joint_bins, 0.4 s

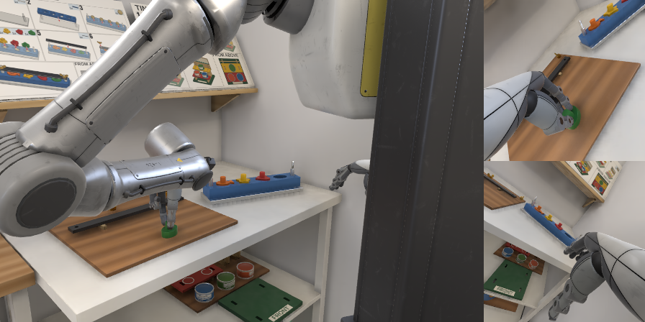R joints -34 13 -29 133 -4 -41 1, 357 -159 62, 31 12 -94, 88 33 34, 104, tips 9 -10 133, 25 112 135, 7 113 135, -11 113 131. L joints -20 50 -34 132 -7 -62 61, 363 327 46, 0 1 -100, -100 -9 0, 9, tips 16 -36 134, 26 -62 136, 6 -61 135, -11 -44 69. Torso joints 902. Base. Camera -485 400 415, 93 -27 -25, -28 -96 2

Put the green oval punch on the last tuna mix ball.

128 128 128 128 128 128 128 255 128 128 128 128 128 128 128 128 128 128 128 128 162 128 115 151 147 90 120 0 128 128 128 128 130 128 128 130 127 128 128 126 128 128 128 128
